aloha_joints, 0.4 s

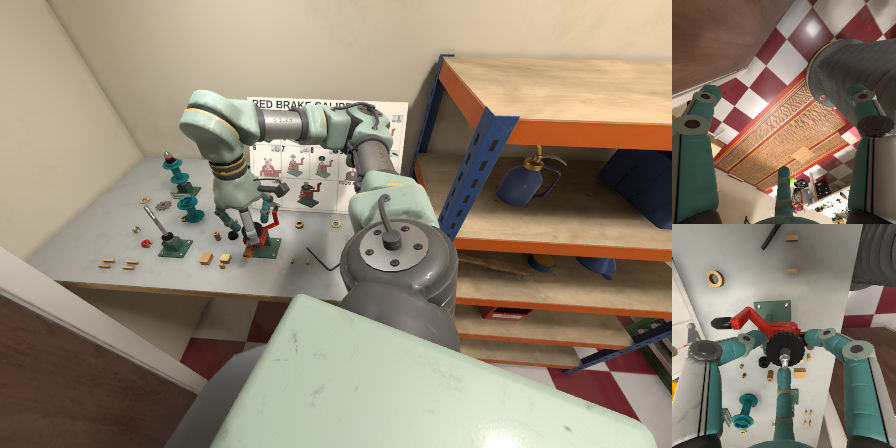R joints 74 71 -61 125 -135 132 110, 372 -362 98, 0 -1 -100, 27 96 -1, 54, tips 0 -35 146, 31 17 147, -30 18 146. L joints -10 119 30 124 -91 106 -80, 327 355 242, 0 0 -100, 0 -100 0, 142, tips 0 82 147, 71 -41 147, -71 -41 147. Torso joints 318. Base. Head -68 46. Camera 57 -78 504, 25 -65 -72, -93 -37 0
[-0.181, 2.071, 0.518, 2.161, -1.590, 1.851, -1.401, 1.00, 0.000, 0.082, 0.147, 0.071, -0.041, 0.147, -0.071, -0.041, 0.147, 1.286, 1.244, -1.060, 2.183, -2.356, 2.302, 1.921, 0.38, 0.000, -0.035, 0.146, 0.031, 0.017, 0.147, -0.030, 0.018, 0.146, 0.318, 0.000, 0.000, 0.000, -1.192, 0.800]

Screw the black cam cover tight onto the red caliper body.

[-0.181, 2.071, 0.518, 2.161, -1.590, 1.851, -1.401, 1.00, 0.000, 0.082, 0.147, 0.071, -0.041, 0.147, -0.071, -0.041, 0.147, 1.324, 1.244, -1.073, 2.179, -2.346, 2.323, 1.839, 0.38, 0.000, -0.035, 0.146, 0.031, 0.017, 0.147, -0.031, 0.018, 0.146, 0.318, 0.000, 0.000, 0.000, -1.190, 0.800]
